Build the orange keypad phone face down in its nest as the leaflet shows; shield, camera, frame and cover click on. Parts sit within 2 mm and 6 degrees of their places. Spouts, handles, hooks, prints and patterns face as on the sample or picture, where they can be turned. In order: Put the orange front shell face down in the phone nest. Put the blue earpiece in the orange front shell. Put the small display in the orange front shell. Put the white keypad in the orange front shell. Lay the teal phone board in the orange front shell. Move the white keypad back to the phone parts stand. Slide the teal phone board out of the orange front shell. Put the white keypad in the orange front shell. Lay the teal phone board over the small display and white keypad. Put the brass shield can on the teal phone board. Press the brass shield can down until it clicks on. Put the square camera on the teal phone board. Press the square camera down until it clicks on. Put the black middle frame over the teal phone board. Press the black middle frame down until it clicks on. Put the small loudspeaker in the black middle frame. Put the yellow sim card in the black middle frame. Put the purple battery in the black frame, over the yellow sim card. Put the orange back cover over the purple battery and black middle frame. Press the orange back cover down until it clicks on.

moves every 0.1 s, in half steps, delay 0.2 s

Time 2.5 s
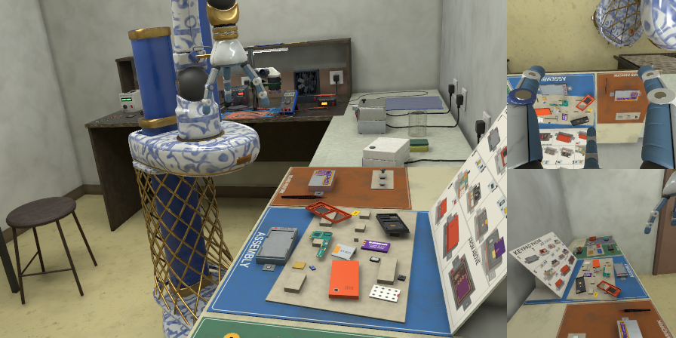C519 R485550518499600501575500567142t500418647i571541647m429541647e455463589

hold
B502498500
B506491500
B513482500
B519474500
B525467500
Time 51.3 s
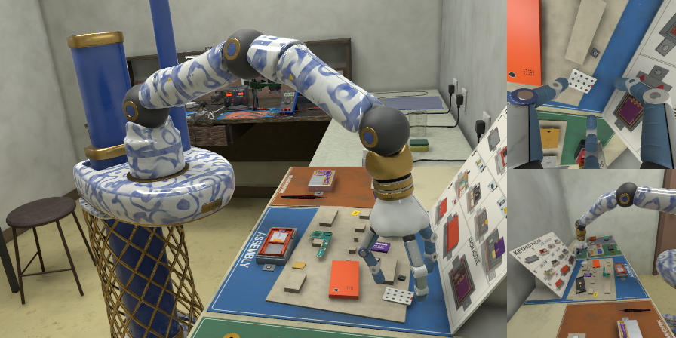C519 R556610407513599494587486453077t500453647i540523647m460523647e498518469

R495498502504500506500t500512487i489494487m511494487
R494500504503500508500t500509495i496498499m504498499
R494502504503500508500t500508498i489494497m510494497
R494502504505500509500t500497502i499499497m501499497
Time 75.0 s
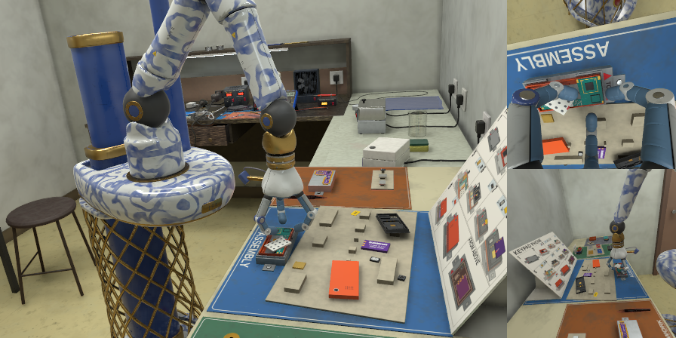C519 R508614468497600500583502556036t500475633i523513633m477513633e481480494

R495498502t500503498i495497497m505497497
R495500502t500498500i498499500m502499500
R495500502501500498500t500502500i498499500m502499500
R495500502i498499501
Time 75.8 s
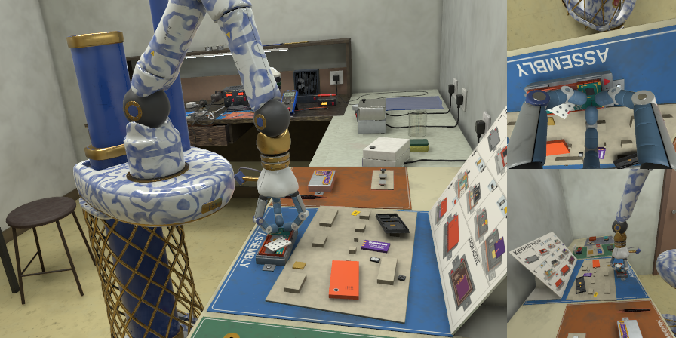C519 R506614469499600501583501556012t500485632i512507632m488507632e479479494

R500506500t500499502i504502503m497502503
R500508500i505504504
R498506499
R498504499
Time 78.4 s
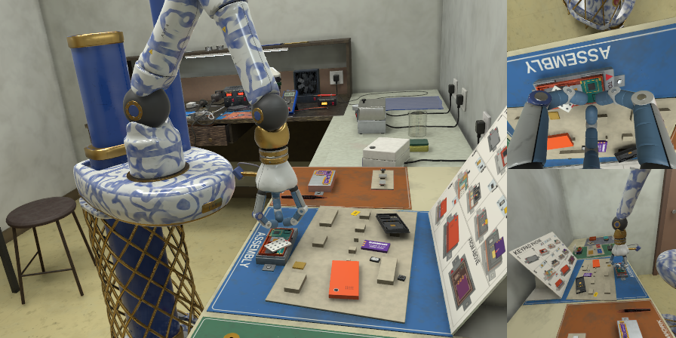C519 R506610466500600501583500555020t500482633i516509633m485509633e476476494

R490500454497498492500m493504500
R490504456497498492500
R494508466498500495500
R495506478497500497500
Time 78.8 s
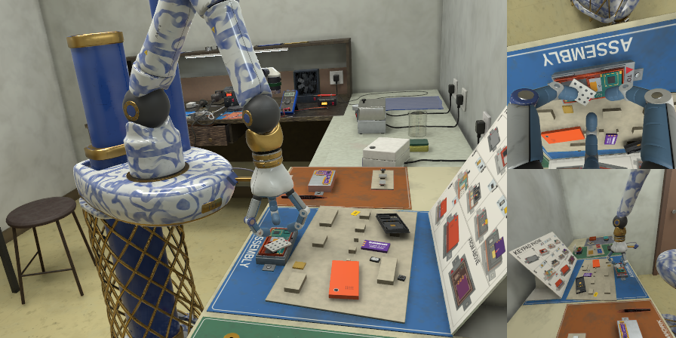C519 R504610456506600499583495556045t500469633i526515633m474515633e472477488

R498504490499500497500
hold
R500500500
hold
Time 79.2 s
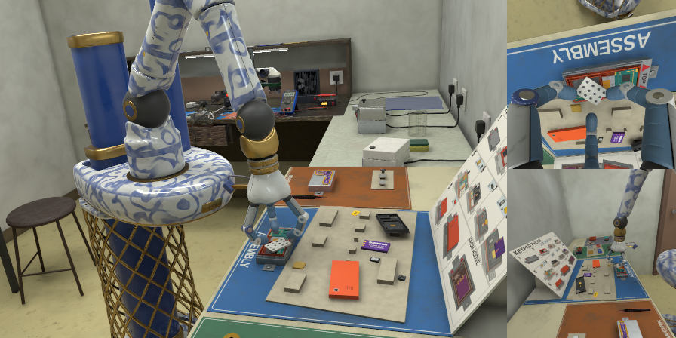C519 R504611454508600498583494556045t500469633i526516633m474515633e472477485

hold
R500504500
R502510501
R502514501
R500514500
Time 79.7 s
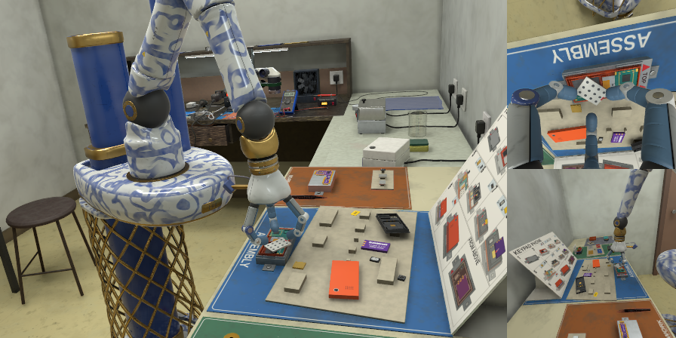C519 R504612454508600498583494556045t500469633i526516633m474515633e472478485

R500514500
R500512500
R500508500
R500504500
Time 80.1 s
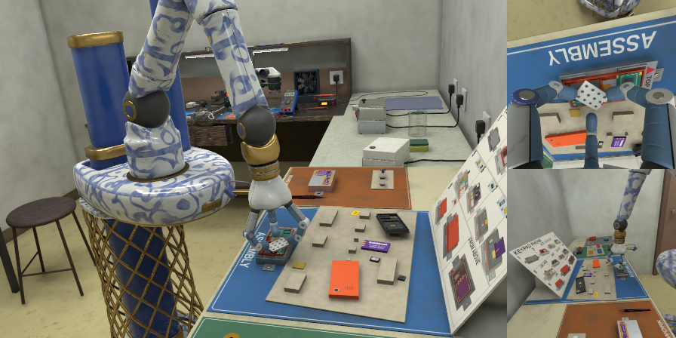C519 R504615454508600498583494556045t500469633i526516633m474515633e474480483

R500502500
hold
hold
hold
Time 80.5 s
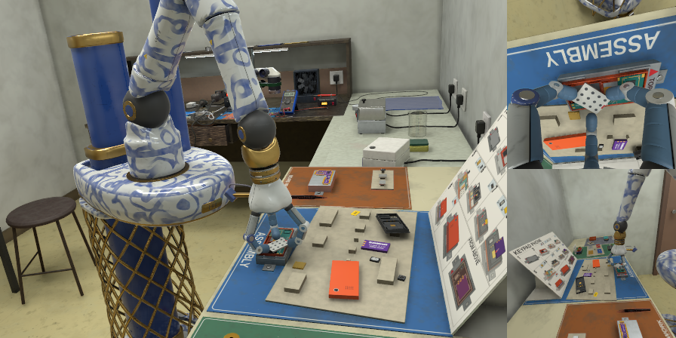C519 R504616454508600498583494556045t500469633i526516633m474515633e474480482

Rt500499500i499499500
Rt500503500i497498500m503498500
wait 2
Rt500503499i498499499m502499499
Rt500503499i497498498m503499499
Ri496498498
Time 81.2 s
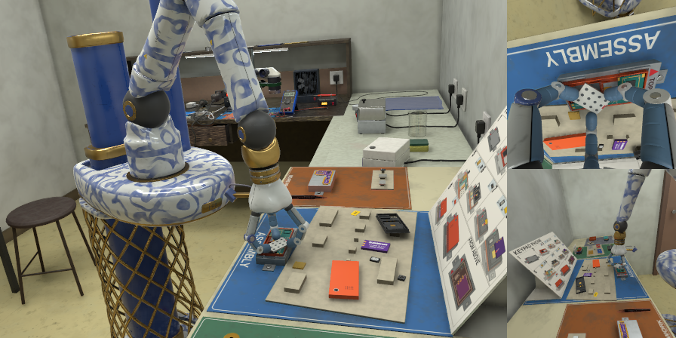C519 R504616454508600498583494556040t500472633i524514633m476514633e474480482

hold
hold
R500498500m503499498
R500496500
R498490499
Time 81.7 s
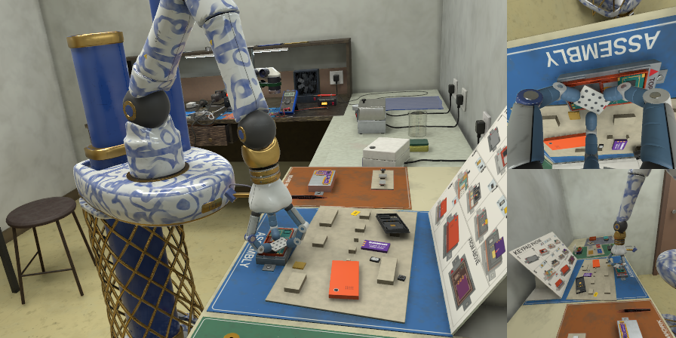C519 R504616454508600498583494556038t500474632i524513633m476513633e474480482

R498486499
R500486500
R500486500
R500490500
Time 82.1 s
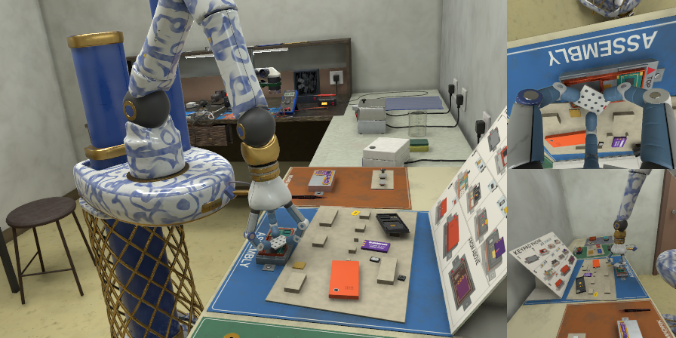C519 R504613454508600498583494556038t500474633i524513633m476514632e473479484

hold
R500498500m503499499
hold
hold
